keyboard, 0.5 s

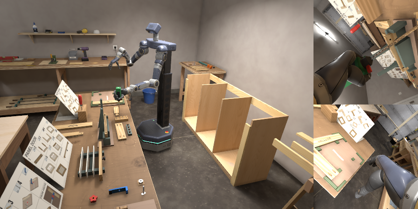R -495 619 2332, 0 100 0, -86 0 -50, 96, tips 15 -12 123, 21 106 124, 4 106 125, -13 107 122, -28 104 102. L -328 687 1572, -4 6 -100, 100 -1 -4, 1, tips 17 -31 122, 22 -52 123, 5 -43 119, -12 -46 120, -27 -65 108. Base. Camera 924, 1 42 91, 100 -3 0

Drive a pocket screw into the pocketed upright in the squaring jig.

L> x1 thumb -1 0 1 index 0 2 -1 little 1 1 0
